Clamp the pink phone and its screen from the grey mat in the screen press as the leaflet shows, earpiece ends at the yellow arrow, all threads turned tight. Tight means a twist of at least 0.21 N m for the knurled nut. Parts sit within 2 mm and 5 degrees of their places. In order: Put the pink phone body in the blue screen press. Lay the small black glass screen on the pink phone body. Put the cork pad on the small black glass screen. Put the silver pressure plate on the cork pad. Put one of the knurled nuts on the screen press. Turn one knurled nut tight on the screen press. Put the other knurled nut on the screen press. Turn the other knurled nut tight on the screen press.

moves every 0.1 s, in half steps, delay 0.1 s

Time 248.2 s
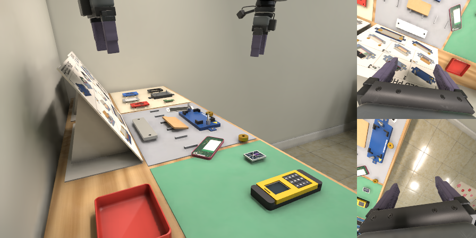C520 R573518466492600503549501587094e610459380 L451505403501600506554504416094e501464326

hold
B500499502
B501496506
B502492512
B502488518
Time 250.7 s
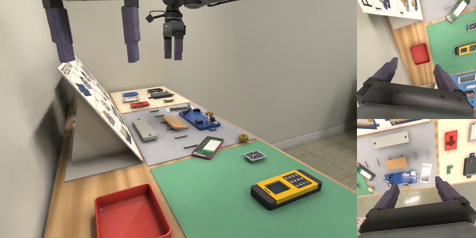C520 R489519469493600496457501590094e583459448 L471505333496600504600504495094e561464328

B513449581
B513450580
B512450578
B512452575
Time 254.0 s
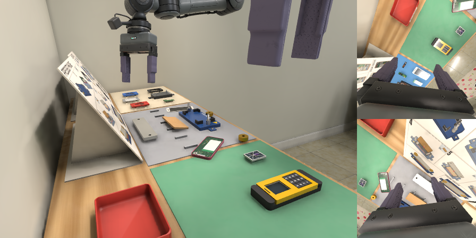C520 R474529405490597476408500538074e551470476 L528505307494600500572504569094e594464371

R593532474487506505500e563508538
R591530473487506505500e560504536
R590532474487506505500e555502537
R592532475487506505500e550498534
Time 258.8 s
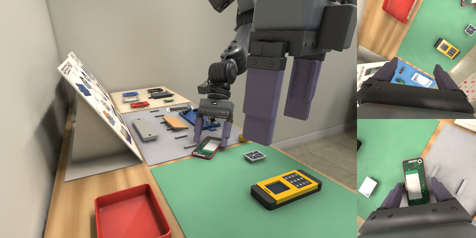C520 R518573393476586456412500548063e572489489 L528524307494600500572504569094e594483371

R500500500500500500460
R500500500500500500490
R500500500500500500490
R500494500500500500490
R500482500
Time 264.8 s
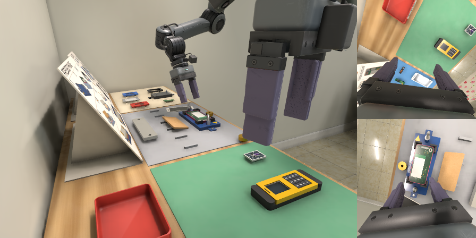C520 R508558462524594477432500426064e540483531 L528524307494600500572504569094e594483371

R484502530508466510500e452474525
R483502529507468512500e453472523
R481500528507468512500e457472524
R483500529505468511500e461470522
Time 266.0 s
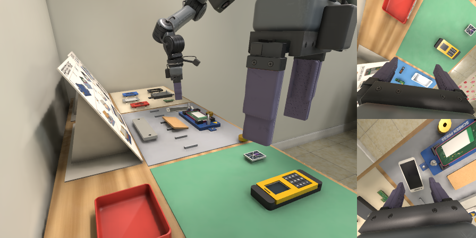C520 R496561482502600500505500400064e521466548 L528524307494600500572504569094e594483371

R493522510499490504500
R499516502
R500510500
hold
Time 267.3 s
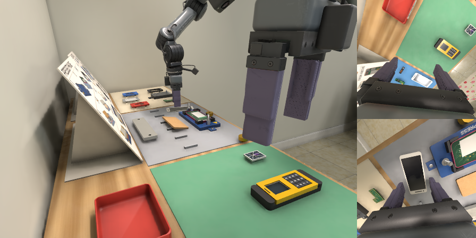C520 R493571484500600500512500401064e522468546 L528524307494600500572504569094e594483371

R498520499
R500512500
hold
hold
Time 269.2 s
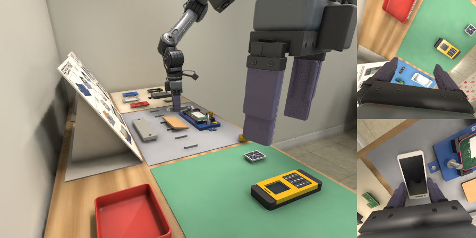C520 R493573484500600499512499401054e522468546 L528524307494600500572504569094e594483371

R502440497501496498500
R507438490501488498500
R511452481500474500500
R514470476500466500500
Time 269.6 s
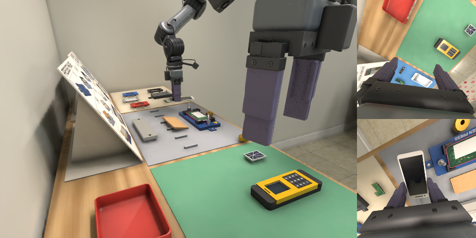C520 R494561482500600499523500403054e520464549 L528524307494600500572504569094e594483371

R516486472501464498500
R517494471500462500500
R516498472500462500500
R515500474500464500500
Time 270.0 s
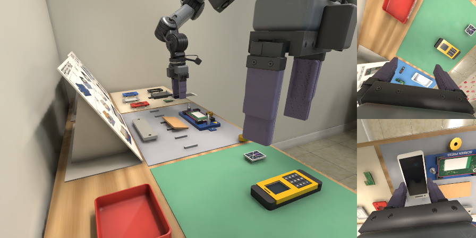C520 R498559476500600500550500414054e517466545 L528524307494600500572504569094e594483371

R516500472500464500500
R516500472500464500500
R516500472500464500500
R516500472500462500500
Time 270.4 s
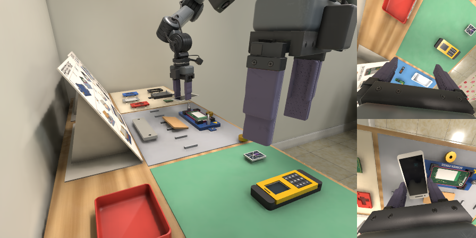C520 R502559470500600500572500431054e516468541 L528524307494600500572504569094e594483371

R516500472500462500500
R515500474500464500500
R516500472500464500500
R516500472501464498500
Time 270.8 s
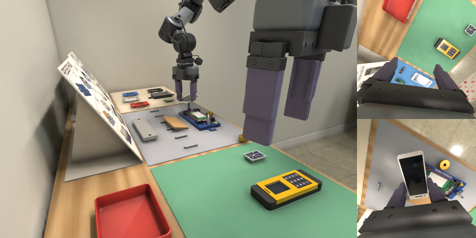C520 R505559463500600500589500455054e514470536 L528524307494600500572504569094e594483371

R515500471500464500500
R516500472500462500500
R517500475500462500500
R515500474500464500500
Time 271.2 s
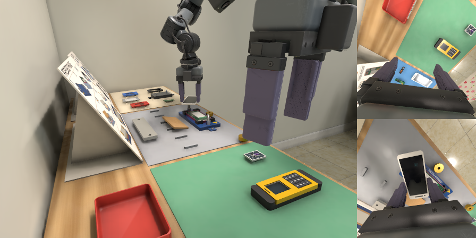C520 R509559457500600500598500483054e512472531 L528524307494600500572504569094e594483371

R516500472500464500500
R516500472500464500500
R516500472500464500500
R516502472500462500500
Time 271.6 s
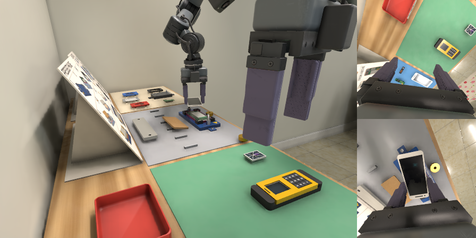C520 R512559451500600500599500511054e511474525 L528524307494600500572504569094e594483371

R516508472500462500500
R512518475500468500500
R510532482500476500500
R507534490500484500500
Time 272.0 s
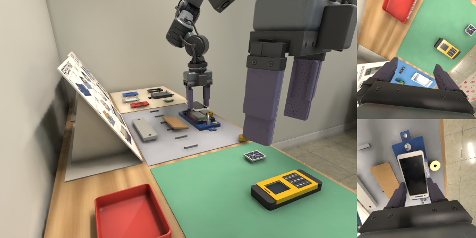C520 R515563446500600500594500535054e510476519 L528524307494600500572504569094e594483371

R502526497
R501514498
R502506501
R502502501
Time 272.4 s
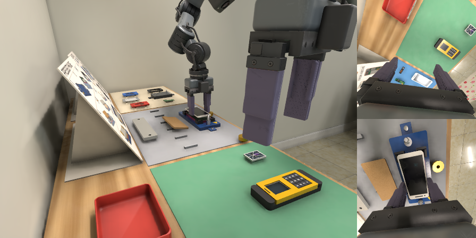C520 R516567445500600500592500538054e511476519 L528524307494600500572504569094e594483371

R500502500
hold
hold
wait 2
R501504498
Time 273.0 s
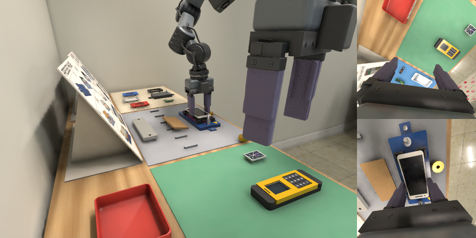C520 R516567445500600500593500538054e511476519 L528524307494600500572504569094e594483371

R502510497
R502510497
R499508497
R498506499
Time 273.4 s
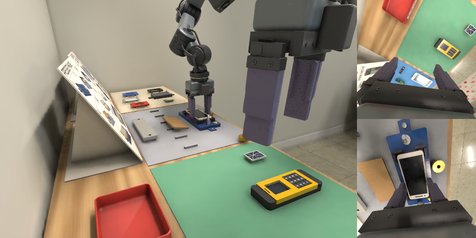C520 R516569444500600500593500538054e511476518 L528524307494600500572504569094e594483371

R499506502
hold
hold
hold
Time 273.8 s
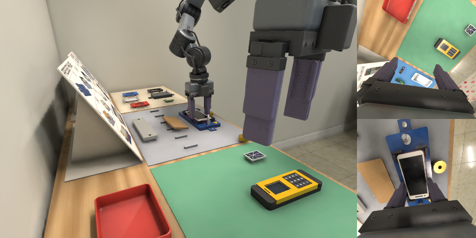C520 R516570445500600500593500538054e511476518 L528524307494600500572504569094e594483371

R502500501500500500513
hold
hold
hold
hold
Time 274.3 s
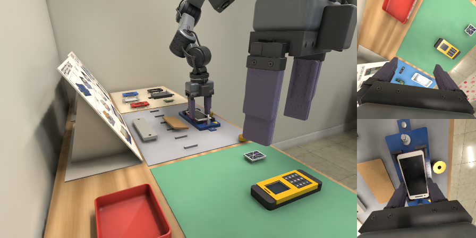C520 R516570445500600500593500538067e511476518 L528524307494600500572504569094e594483371

hold
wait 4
R500488500
R498472499500498500507
R497456501502492501500
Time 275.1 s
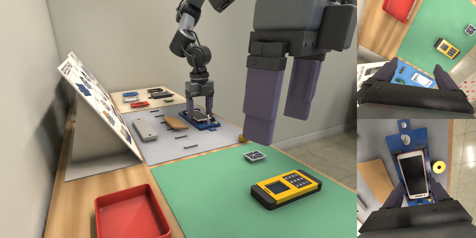C520 R516568445500600500592500538067e511476519 L528524307494600500572504569094e594483371

R496446499504484501500
R494458498506474499500e471490478
R491474496506466499500e455478470
R488488499506464502500e452472467
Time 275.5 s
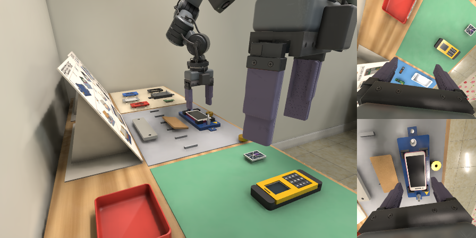C520 R515559445500600502585499552074e505473515 L528524307494600500572504569094e594483371

R490496500508464503500e455470467
R490500500508464503500e458470466
R488498499506462502500e462470467
R488498499506462502500e469474471
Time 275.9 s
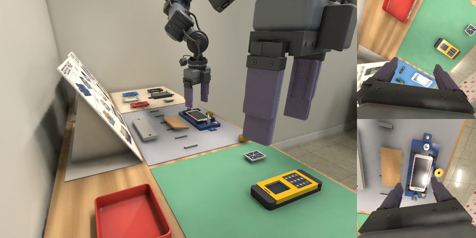C520 R513558444496600507567498574074e495467508 L528524307494600500572504569094e594483371

R488500499506464502500e471476471
R491500499505464503500e479482474
R489500498505464503500
R488500499505464503500
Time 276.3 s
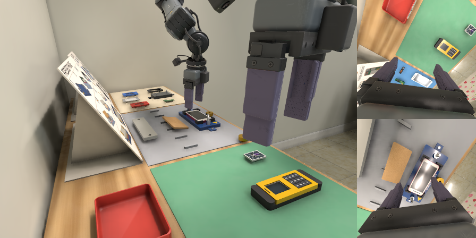C520 R510557444492599509543495590074e491463502 L528524307494600500572504569094e594483371

R488500499504464505500
R489500498504464505500
R489498498504464505500
R489498498503462507500
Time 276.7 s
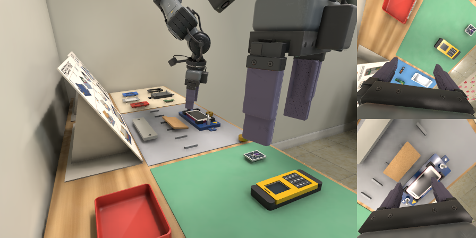C520 R508557444485599509517493598074e489461500 L528524307494600500572504569094e594483371

R489500498503464507500
R489500498503464507500
R489500495501464506500
R488500497501464506500
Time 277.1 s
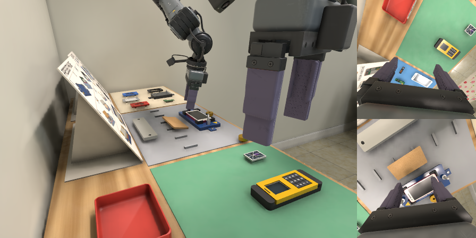C520 R505557443478597506488491599074e487459500 L528524307494600500572504569094e594483371

R488500497501462506500
R489500498501464506500e491488513
R489498498500464507500
R491498496498464506500
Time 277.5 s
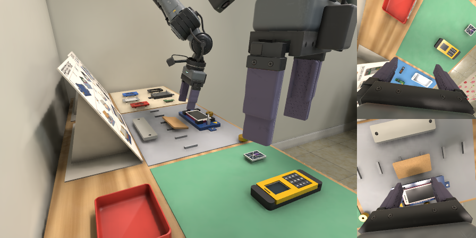C520 R503557443474596501464489593074e486457502 L528524307494600500572504569094e594483371

R489500495498464506500
R489500495498462506500
R492498494498462506500
R491498496498464506500
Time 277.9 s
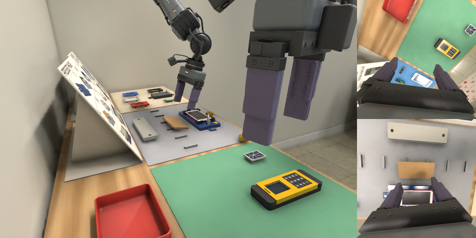C520 R500557441469595491437487577074e482450504 L528524307494600500572504569094e594483371

R492498494497464505500
R492500494497464505500
R491500496497462505500
R492500494497462505500e490478515
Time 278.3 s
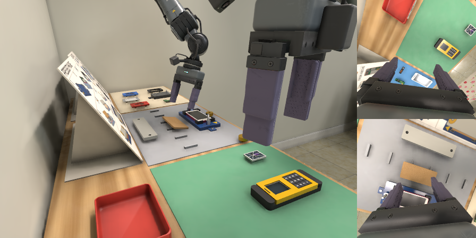C520 R498557440469593480419485556074e478444504 L528524307494600500572504569094e594483371

R492498494495464504500e500490532
R493500496495464504500e505498539
R493500496495462504500e508502542
R495500494495462504500e510502543
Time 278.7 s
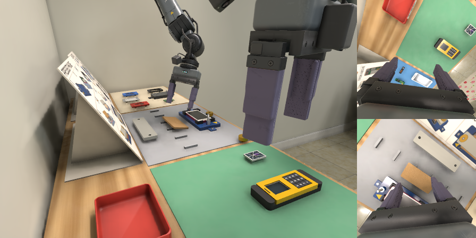C520 R497557439474591469407484531074e479443512 L528524307494600500572504569094e594483371

R493498496495462504500e506498533
R495500497493462503500e504494527
R493498496493464503500
R493500496493464503500e504496519
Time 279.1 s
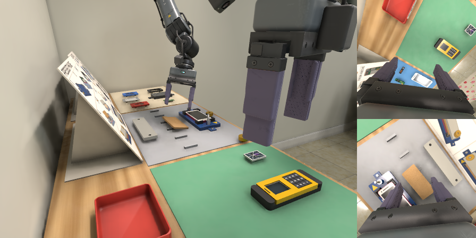C520 R495557438482589459402482504074e479441518 L528524307494600500572504569094e594483371

R493500496494462501500e504498522
R497502498494462501500
R495502494494464501500
R496508495494468501500
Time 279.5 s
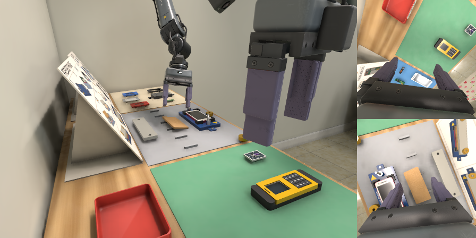C520 R494557437493587451405480477074e480440520 L528524307494600500572504569094e594483371

R498514499496472499500
R500516500497482501500
R498514499
R500510500498498499500
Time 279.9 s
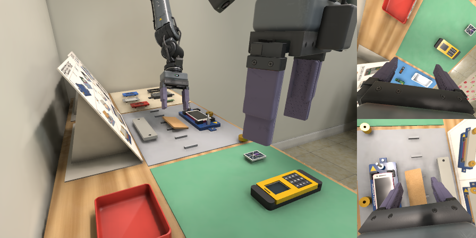C520 R494560437502585448411478461074e479441518 L528524307494600500572504569094e594483371

R500506500
hold
hold
hold
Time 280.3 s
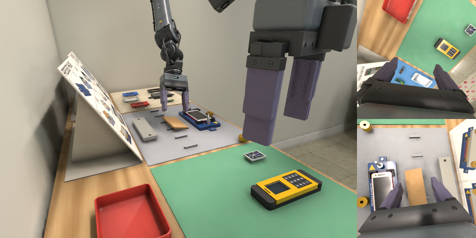C520 R494561437502585448411478461074e480441518 L528524307494600500572504569094e594483371

R500512500
R500526500503500499500
R501534498
R499536497
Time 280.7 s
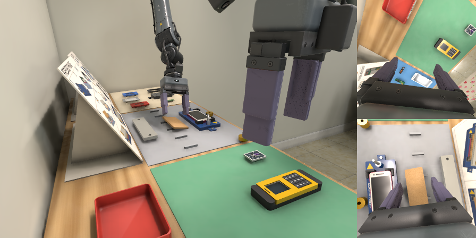C520 R494566436503586449411479460074e480444516 L528524307494600500572504569094e594483371

R502530501
R500520500
R500510500
R499504502
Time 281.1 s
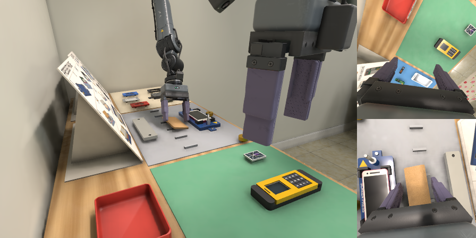C520 R494571436503586449411479460074e481448514 L528524307494600500572504569094e594483371

hold
R500500500
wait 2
R500500500500500500460
R500500500500500500460
R500500500500500500460
hold
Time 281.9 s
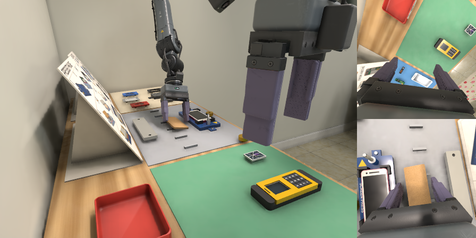C520 R494571436503586449411479460074e482448513 L528524307494600500572504569094e594483371

R500500500500500500460
R500500500500500500460
R500500500500500500490
R500500500500500500490
R500494500500500500490
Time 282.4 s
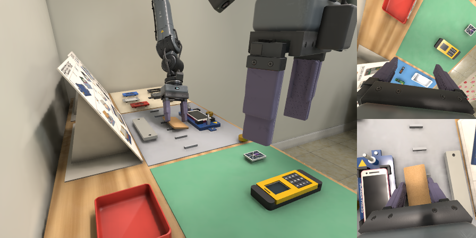C520 R494571436503586449411479460056e482448513 L528524307494600500572504569094e594483371

R500484500
R502466501
R509448504501500498500
R528448512503502492500
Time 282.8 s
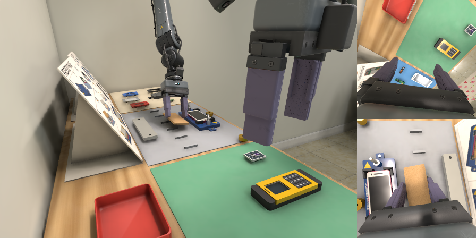C520 R495563437503586449411479460056e480443517 L528524307494600500572504569094e594483371

R555460523506502485500
R571480531508502481500e507494529
R574498533508502481500e512508525
R566514528507502483500
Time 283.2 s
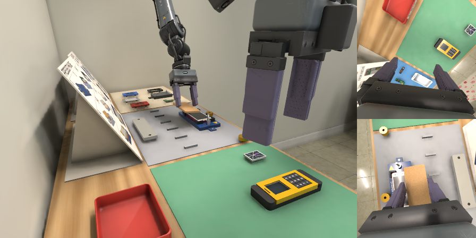C520 R509558443513587453408493461056e481441524 L528524307494600500572504569094e594483371

R545526519506502487500
R527528511503500492500
R511522505
R502514501
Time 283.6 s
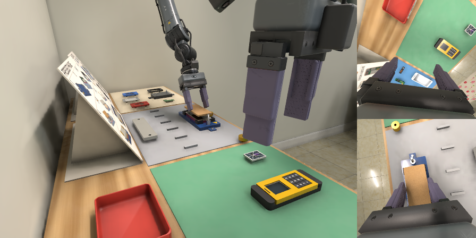C520 R516564446518588455408500462056e482445522 L528524307494600500572504569094e594483371

hold
R500502500
hold
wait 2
R500504500
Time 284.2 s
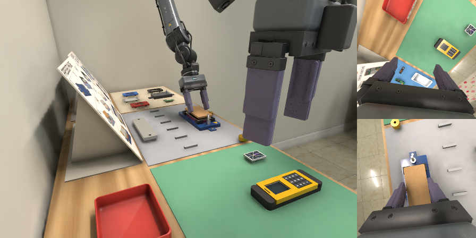C520 R516565446518588455408500462056e483446522 L528524307494600500572504569094e594483371

R499508502
R500510500
R500508500
R498508499
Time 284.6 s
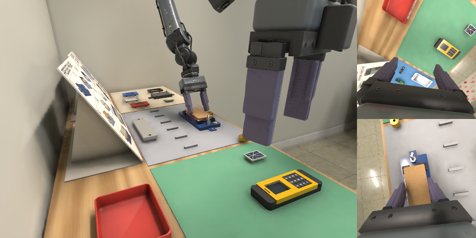C520 R516566446518588455408500462056e483447521 L528524307494600500572504569094e594483371

R500506500
hold
hold
R500502500500500500513
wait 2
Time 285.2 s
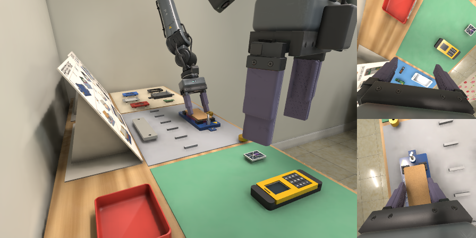C520 R516567446518587455408500462056e483447521 L528524307494600500572504569094e594483371

hold
hold
hold
R500498500
R500488500
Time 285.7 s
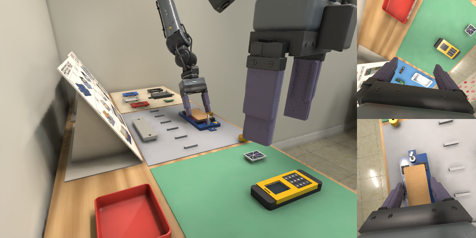C520 R516567446518587455408500462069e483447521 L528524307494600500572504569094e594483371

R497476501500500500492
R486462495
R470454487
R444464476
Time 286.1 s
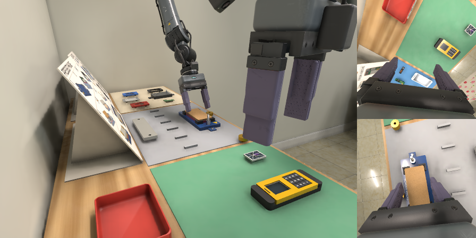C520 R514561445518588455408500462069e482442524 L528524307494600500572504569094e594483371

R422480469
R410492461
R408498461
R408500461498500499500e486492457
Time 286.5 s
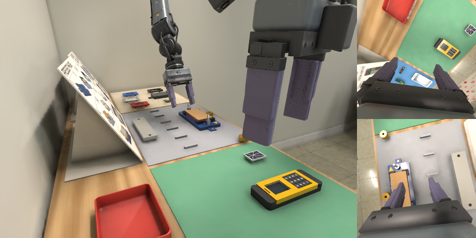C520 R496557438518587455408500462061e478439518 L528524307494600500572504569094e594483371

R408500461
R412500462
R422504466
R434510472
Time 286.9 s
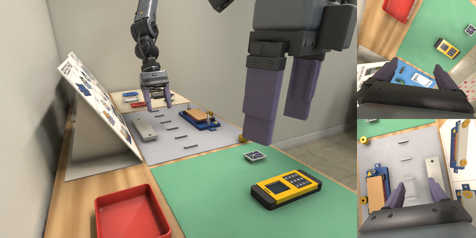C520 R476557430519587454408500462061e476439508 L528524307494600500572504569094e594483371

R451516479
R473518489
R491516496
R499510502
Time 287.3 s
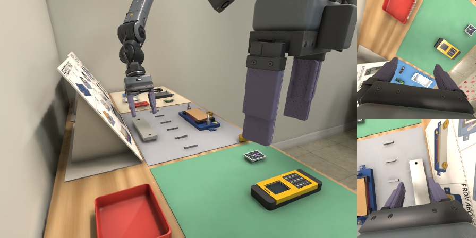C520 R467560426519587454408500462061e477442501 L528524307494600500572504569094e594483371

R501506503
hold
R500500500
hold
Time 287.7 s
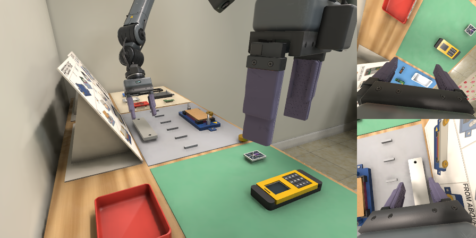C520 R467561426519587454408500462061e477442501 L528524307494600500572504569094e594483371

hold
R497512498498500499500
R494524498
R497532498
R496536499
